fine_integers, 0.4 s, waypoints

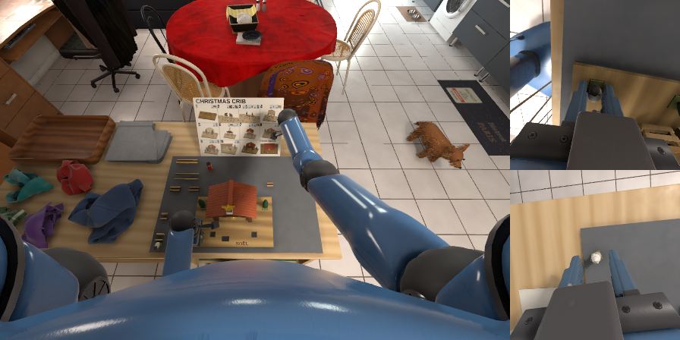R 663 -214 131, 3 -40 -92, -100 -8 0, 41. L 279 229 42, 0 0 -100, 100 0 0, 24. Base. Head 0 60. Camera 97 0 910, 50 0 -87, 0 -100 0
66262,-21433,13056,20778,-19192,4396,4053,27884,22899,4221,22216,22181,61,2420,0,0,0,-15,10458

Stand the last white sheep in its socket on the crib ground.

66293,-21416,13051,20777,-19188,4393,4053,27962,22921,5701,22204,22169,67,3219,11,1,-4,-17,10459
